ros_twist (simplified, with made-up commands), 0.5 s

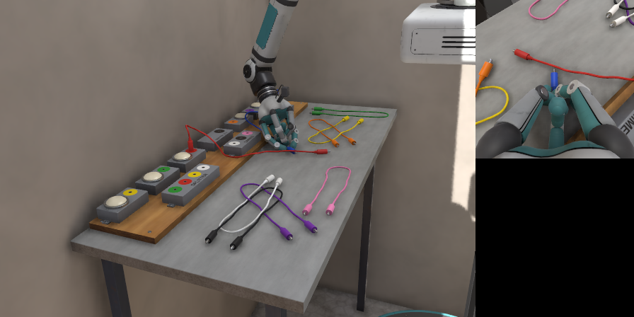R 471 -51 16, -53 45 -72, 82 7 -56, 22, tips 0 21 114, -5 5 130, 8 11 147, 15 -16 87, -14 -5 147. Base. Camera 78 1074 473, 41 -83 -38, -91 -42 -5

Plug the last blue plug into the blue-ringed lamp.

twist: {linear: {x: 0.001, y: 0.000, z: -0.006}, angular: {x: 0.00, y: 0.00, z: 0.00}}
gripper: {position: 0.027}
thumb: {thumb_x: 0.000, thumb_y: 0.000, thumb_z: 0.002}
index: {index_x: 0.000, index_y: 0.000, index_z: 0.000}
middle: {middle_x: -0.002, middle_y: 0.011, middle_z: 0.000}
ring: {ring_x: 0.000, ring_y: 0.000, ring_z: 0.000}
little: {little_x: -0.005, little_y: 0.008, little_z: 0.002}
cmd_vel: {linear: {x: 0.000, y: 0.000}, angular: {z: 0.000}}
